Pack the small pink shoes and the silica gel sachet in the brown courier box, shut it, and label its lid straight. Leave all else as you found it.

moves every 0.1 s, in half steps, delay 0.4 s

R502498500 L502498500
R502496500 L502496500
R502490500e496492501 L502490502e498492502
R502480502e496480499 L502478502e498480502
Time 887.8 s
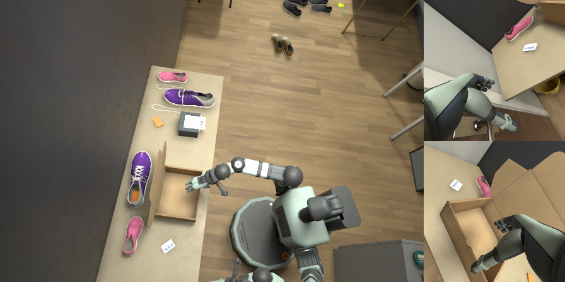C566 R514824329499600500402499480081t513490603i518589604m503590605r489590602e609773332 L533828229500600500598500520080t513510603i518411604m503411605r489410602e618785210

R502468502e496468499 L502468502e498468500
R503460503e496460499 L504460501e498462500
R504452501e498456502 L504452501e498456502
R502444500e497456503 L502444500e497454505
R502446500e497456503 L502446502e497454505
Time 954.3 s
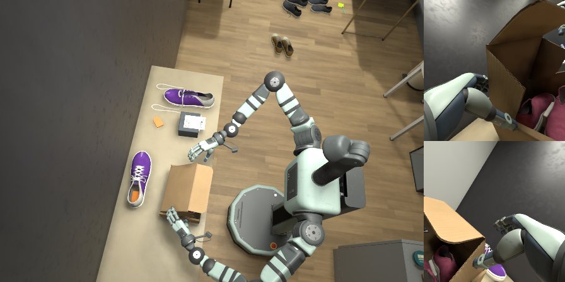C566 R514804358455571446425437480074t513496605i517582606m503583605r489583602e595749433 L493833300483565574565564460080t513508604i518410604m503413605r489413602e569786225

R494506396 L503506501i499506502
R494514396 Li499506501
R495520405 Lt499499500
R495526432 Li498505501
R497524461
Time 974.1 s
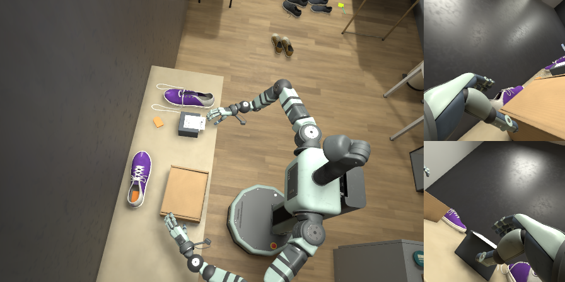C566 R531844429427553456443418495053t513506605i518571605m503572605r490572602e616791452 L492827293483565574565564459080t513511603i517413605m503411605r489410602e572783222

R474496494t500503499m500499500
R479496495t501514497i500493499m500496499
R486494499t500502500i500499500m500499500
R495496498t500506499i500496499m500497499
Rt499495501i500503500m500500501
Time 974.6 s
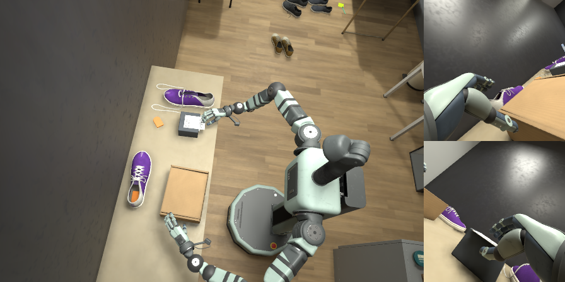C566 R523846428427553456443418495032t513516605i518560605m503561605r490561602e610794450 L492827293483565574565564459080t513511603i517413605m503411605r489410602e572783222

hold
Rt500496501i500503501
hold
hold
hold
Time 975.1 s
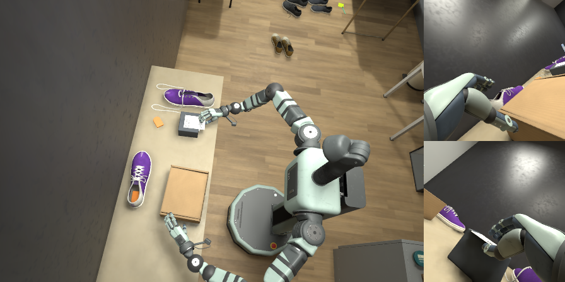C566 R519845427427553456443418495021t513524604i518556605m503558605r490559602e608794449 L492827293483565574565564459080t513511603i517413605m503411605r489410602e572783222

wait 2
Rt500503500i500497500m500497500r500498500 Lt500492502i500502501m500502500r500502500
Rt500506500i500494500m500494500r500495500 Lt500489501i500506500m500506500r500506500
Rt500506500i500494500m500494500 Lt500487501i500509500m500509500r500509500
Rt500505500i500494500m500494500r500495500 Lt500488500i500510500m500511500r500510500
Rt500505500i500494500m500494500r500495500 Lt500489500i500510500m500511500r500510500
R502498499t500505500i500494500m500494500r500495500 Lt500489500i500510500m500511500r500511500
Rt500505500i500493500m500494500r500495500 Lt500488500i500511500m500511500r500511500
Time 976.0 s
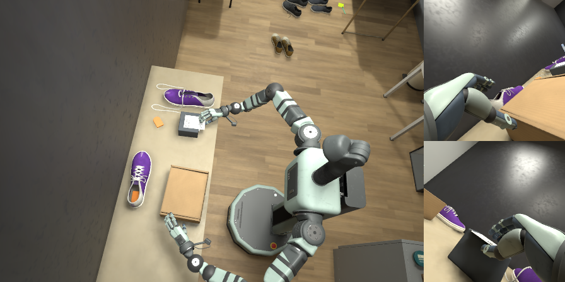C566 R519845427427553456443418495022t513522605i518556606m503556606r490557602e608794449 L492827293483565574565564459077t513505604i517416606m503413605r489413602e572783222

Rt500505500i500493500m500493500r500495500 Lt500488500i500511500m500511500r500511500
Rt500505500m500497499r500495500 Lt500490500i500511500m500511500r500511500
Rt500504498i500497498m501497498r500494500 Lt500491500i500511500m500511500r500511500
Rt501509497i499495498m501495497r500492500 Lt500491500i500511500m500511500r500511500
Rt502514494i499494497m501494497r500498499 Lt500497500i500506500r500506500
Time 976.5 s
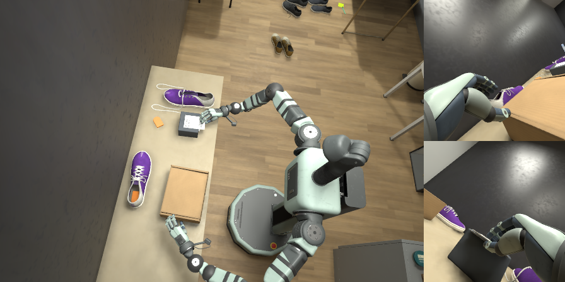C566 R519845427427553456443418495005t513530605i518547606m503547606r490550602e608794449 L492827293483565574565564459043t513487605i517432605m504430605r489429602e572783222

Ri500495497r501496498 Lt500497500i500505500m500505500r500506500
Rt502516494i500494497m500495498r501495498 Lt500498499i500503499m500501499r500505500
Rr500497499 Lt500500499i500501500m500501500r500501500
Rt502515495 Lt500499500i500501500r500502500
Rr501496498 Lt500495499i500503499m500502500
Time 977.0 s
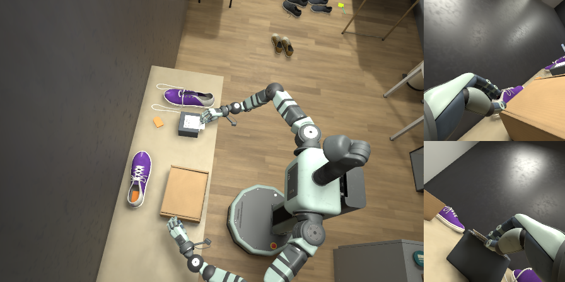C566 R519844427427552456444417495000t513532604i517541605m504544605r489544603e608794449 L492827293483565574565564459013t513474605i517448606m504447605r489445603e572783222

Lt501489497i500507498m500503499
R502502499 Lt500500501i500499500m500502500
R500494500 L502498504496500497500t500501500i500499500
R497484499 L501498506493498495500t499505501i500496501
R493474499 L500496509490498494500t500502501
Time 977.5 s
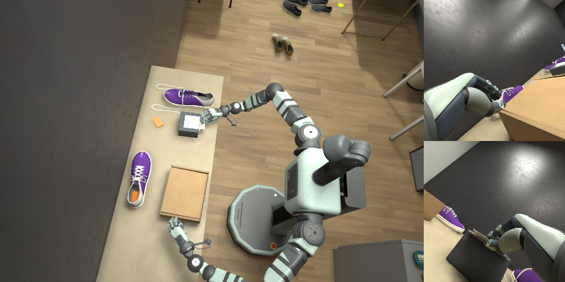C566 R519844427427552456444417495000t513533604i518541605m503544606r489544603e608794449 L492827293483565574565564459009t513472604i517451605m504449605r489449603e572783222

R491464500t502515494m500497499r500499499 L500496509487498493500
R491454500 L498498508487498493500
R487446500e516470509 L498498508487498493500
R484440500 L498498510486498491500
R488428499 L498496510485498492500
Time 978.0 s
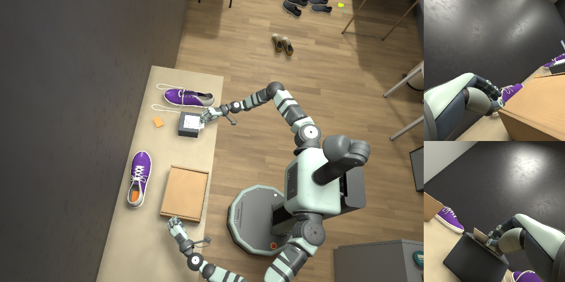C566 R518842427427553456443418495000t513533605i518541605m503542605r490541601e608792449 L492827294484569571567560457007t513470604i517451605m504451605r489450603e572781222

R496416500 L498496510486498494500
R500418487498500501500 L501498511487498493500
R495448444494502501500 L501498511486498491500
R490478405492504502500 L498496508486498491500e490484515
R485494388490504503500 L496498509487498493500
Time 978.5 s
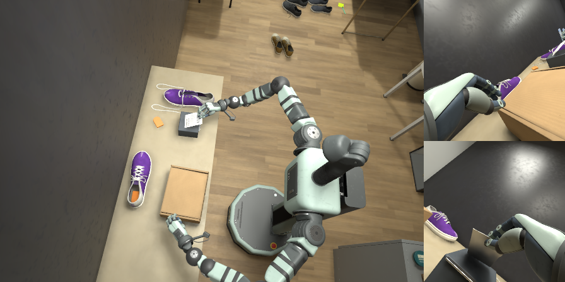C566 R514827427427553456443418495000t513533604i518541605m503542605r490541601e613783452 L491827297488578562572550452007t513471605i517450605m504451605r489450603e571775224

R484496386490504503500 L496500509487496493500
R487500387490504503500 L498498510486496494500
R490498388491504505500e428518468 L500496509485498492500
R490500388491504505500e424528459 L500496509486498491500
R490500388490504503500 L498496510487498493500
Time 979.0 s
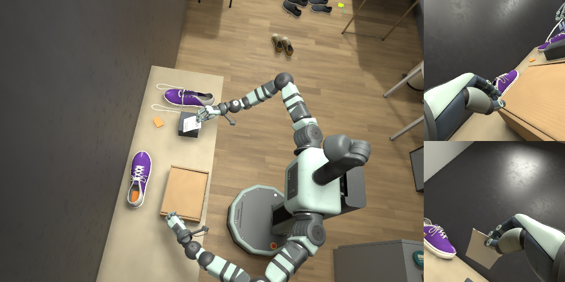C566 R512816412426550455444417500000t513533604i518541605m503542605r490541601e613777452 L490827299493585552576539448007t513471605i517450605m504451605r489450603e568770227

R487502387490504503500 L498498510487498493500
R487504387490504503500 L498498510486498491500
R487504387488504504500 L499496512486498491500
R488502389489504506500e438556422 L499496512487498493500
R490502388491504505500e451570422 L499498512486498494500
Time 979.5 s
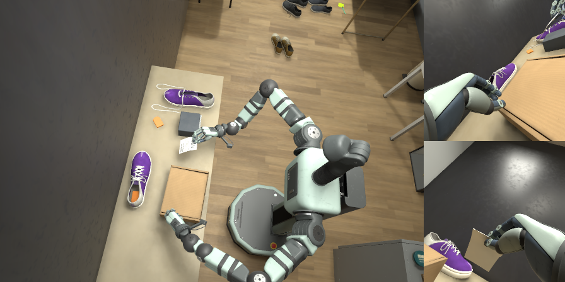C566 R508816382423544454447416510000t513533604i518541605m503542605r490541601e594782442 L489827301497591541579527445007t513471605i517450605m504451605r489450603e566764232

R490502388490504503500e465580421 L499498512486498494500
R488502389490504503500e471578411 L499498512486498491500
R489502395491504505500e479568409 L499496512487498493500
R491500416493502504500e484550420 L500498509490498494500
R497500443495502503500 L501498506494498497500
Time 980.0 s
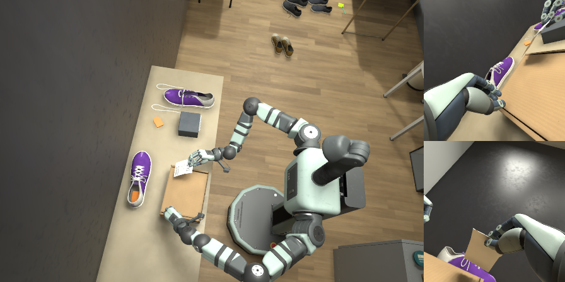C566 R504817353420537453450416519000t513533604i518541605m503542605r490541601e577795423 L488828304503596529582514444007t513471605i517450605m504451605r489450603e563759239

R501498472
L502496504497500499500
hold
hold
hold
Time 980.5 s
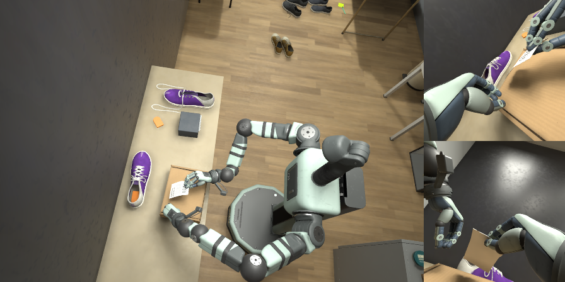C566 R501818329418532453452416527000t513533604i518541605m503542605r490541601e572810403 L488828306508598520583504445007t513471605i517450605m504451605r489450603e560756246

hold
R504498503 L504500500
Rt500515494i499495498r500501500
hold
hold
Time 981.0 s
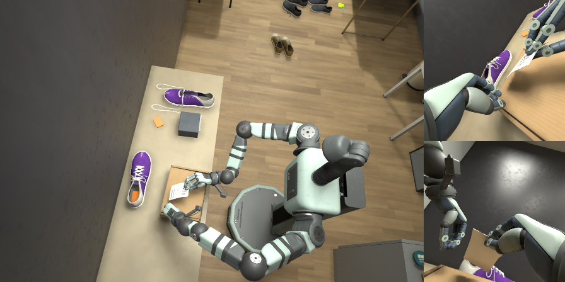C566 R501817328417531453453416527000t513533604i518541605m503542605r490541601e571811402 L488827306509598519583503445007t513471605i517450605m504451605r489450603e560756247

R512510501502500499500e507516501
R520522499504502500500e516532500
R528536497506502499500e521544498
R531540495e527550495
R531546495502500499500e528552494
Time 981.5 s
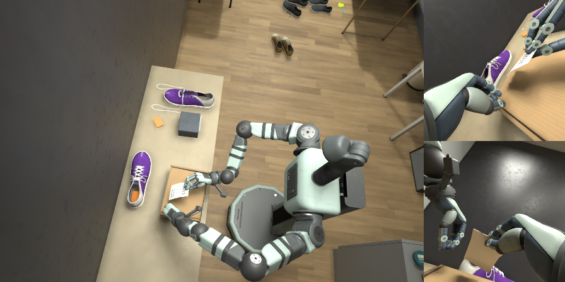C566 R501817328417531453453416527000t512534604i517541605m503543605r490542601e571811402 L488828306509598519583503445007t513471605i517450605m504451605r489450603e560756247

R528546497e531550495
R521544498e533546494
R518540499e531542495
R513530500e524532494
R509520500e516522496
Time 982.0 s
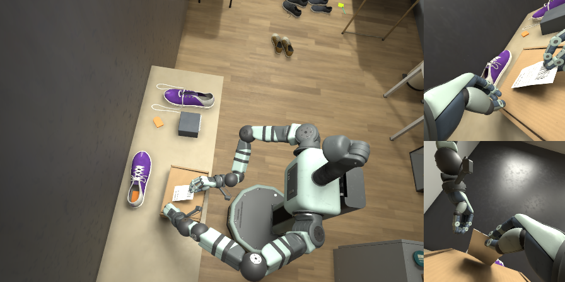C566 R508828327417534455452416524000t512534604i517541605m503543605r490542601e577822401 L488828306509598519583503445007t513471605i517450605m504451605r489450603e560756247

R504508500e508510498
hold
hold
hold
R503498501500506500500
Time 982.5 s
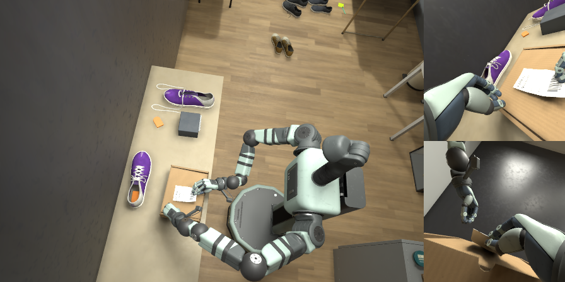C566 R511836326417534455452416525000t512534604i517541605m503543605r490542601e584831400 L488828306509598519583503445007t513471605i517450605m504451605r489450603e560756247

R504498500502510499500e510514481
R504500500
L504498500
hold
hold
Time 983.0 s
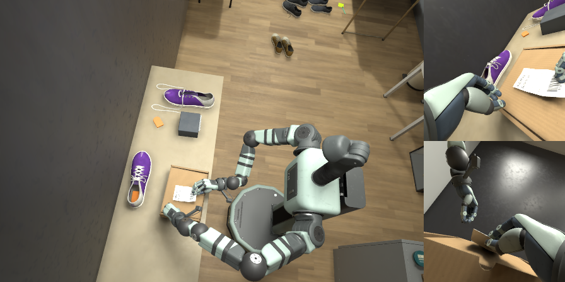C566 R511836326416534457453416526000t512534604i517542605m503543605r490542601e584832399 L488828306509598519583503445007t513471605i517450605m504451605r489450603e560756247

L507504517
L512508535
L519514553
L522518563
L523520569501502502500
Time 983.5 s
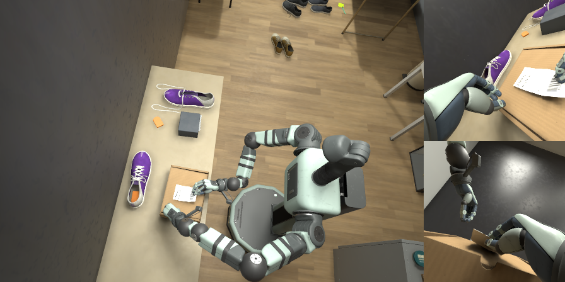C566 R511836326416535459453416526000t512534604i517542605m503543605r490542601e586834398 L488828306509598519583503445007t513471605i517450605m504451605r489450603e560756247

L523520567
L519522556
L516524542
L511526524
L507528512
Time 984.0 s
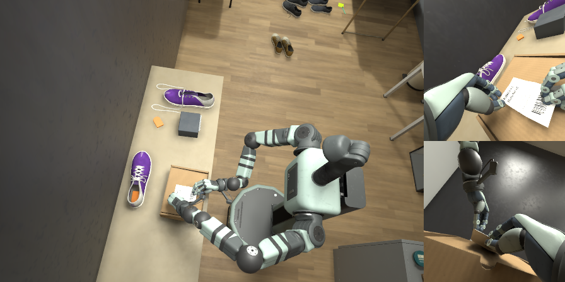C566 R511836326416535459453416526000t512534604i517542605m503543606r490542601e586834398 L492832320509598519583504444007t513471605i517450605m504451605r489450603e557756253

L502524504
L503518501
L502508499r500499500
R503498501 Lm500499500
Rt503515494i500495498 Lr500498500
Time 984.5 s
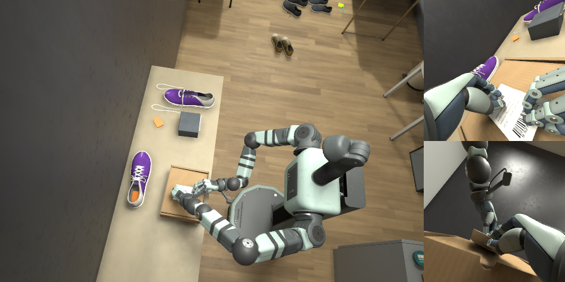C566 R511836326416535459453416526000t512534604i517542605m503543606r490542601e586834398 L495839328509598519583504444007t513471605i517450605m504451605r489450603e554759259

L504504498499500498500
Rt502511496i500496499m501496498 Lr500497501
Rt500504499i500499500m500499500 Lt500501499
R501496502t499500500i500501500m500501500r500501500e505508497 Lm499499501
Rt500499500
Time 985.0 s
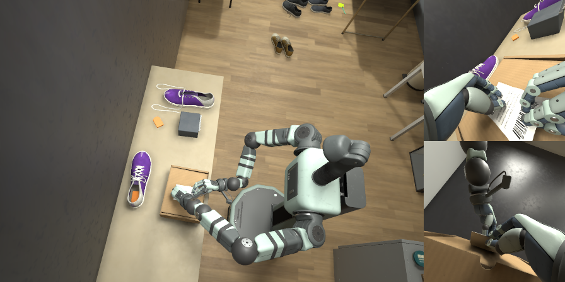C566 R511836326416535459453416526000t512534604i518541605m503544606r490543601e586833398 L495840328508598520583504444007t513471605i517450605m504451605r490451602e554761259

Rt500499500i500501501m500501500r500502500
Rt500499500m500501500r500502500
Rt500497500i500505501m500503500r500503500 L502504499t500500501m500499501
Rt500493499i499510501m500507499r500507501
Rt501490499i499511500m500508499r500508501
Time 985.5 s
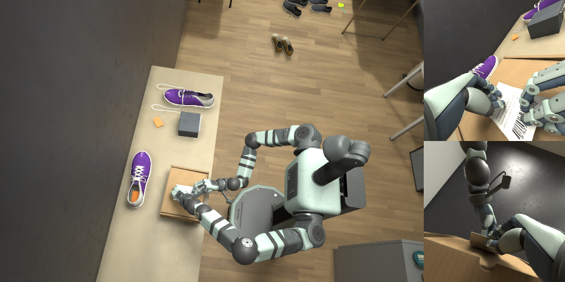C566 R511836326416535459453416526000t512532605i518541605m503545606r490543601e587834398 L495840328508598519583504444008t513471604i517450605m503451605r490450602e554761259

Rt501490499i500507499 Lm500498501
hold
Rt502496500 Lr499498501
Rm501500500 Lm500497502
Rt503499501
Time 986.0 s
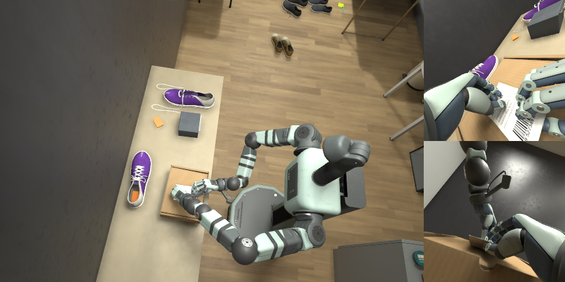C566 R511836326416535459453416526015t511524604i517551606m503552605r490551602e587834398 L495840328508598519583504444008t513471605i517450605m503451605r490450602e554761259

R504496500t503500501e507508496
R506496499t503501501 Lm500496502
Rt503502501 Lr500498501
R506498499
Rt502502500
